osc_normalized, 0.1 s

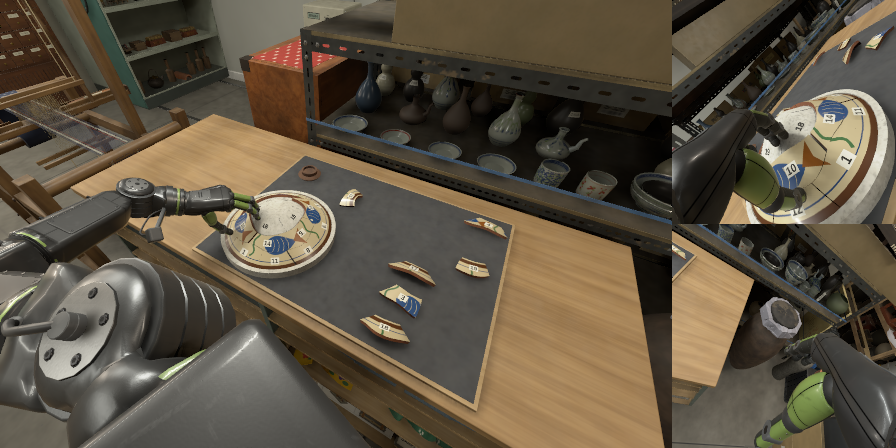R 331 -353 363, 0 0 -100, 100 0 0, 96, tips 15 -12 123, 21 106 124, 4 106 125, -13 107 122, -28 104 102. L 258 579 82, 41 -12 -90, -82 37 -43, 65, tips 15 -8 124, 24 -89 125, 6 -87 125, -10 -40 63, -21 -39 57. Base. Head 46 46. Camera 75 58 593, 49 50 -72, 71 -70 0

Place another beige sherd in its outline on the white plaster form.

[0.002, 0.001, 0.000, 0.000, 0.000, 0.000, -1.00, 0.000, 0.000, 0.000, 0.000, 0.000, 0.000, 0.000, 0.000, 0.000, 0.000, 0.000, 0.000, 0.000, 0.000, 0.000, -0.013, 0.005, 0.021, 0.000, 0.000, 0.000, -0.33, 0.000, 0.000, 0.000, 0.000, 0.017, 0.004, -0.002, 0.009, -0.001, 0.000, 0.000, 0.007, 0.000, 0.000, 0.000, 0.000, 0.000, 0.000, 0.000, 0.000]
